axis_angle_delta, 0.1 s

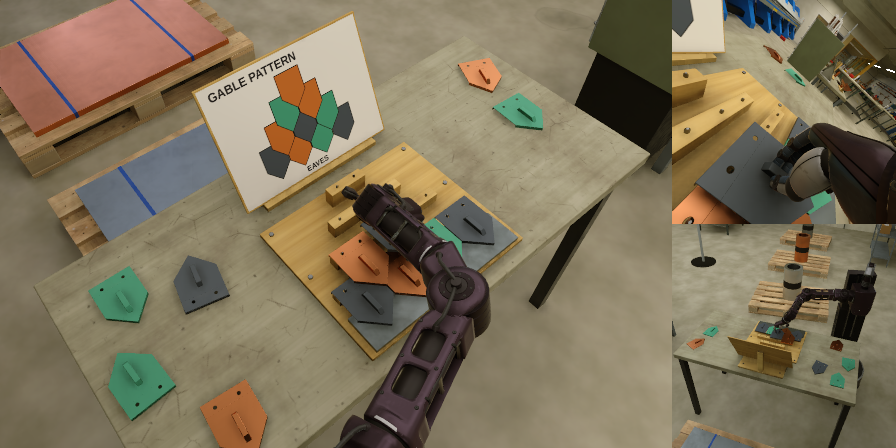R 305 -693 79, 3 0 -100, -25 -97 -1, 7, tips 12 29 104, 20 48 105, 5 49 105, -8 36 47, -18 35 43. Base. Camera -1 -64 1055, 35 -47 -81, -81 -58 -2

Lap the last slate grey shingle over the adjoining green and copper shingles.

position: 0.0 -0.1 -0.5; rotation: -0.91 0.04 -0.41 0.4; gripper: 0.0; thumb: 0.2 1.6 -0.6; index: -0.2 -0.9 -0.3; middle: 0.0 -0.8 -0.4; ring: 0.0 0.0 0.0; little: 0.0 0.0 0.0
base: 0.0 0.0 0.0
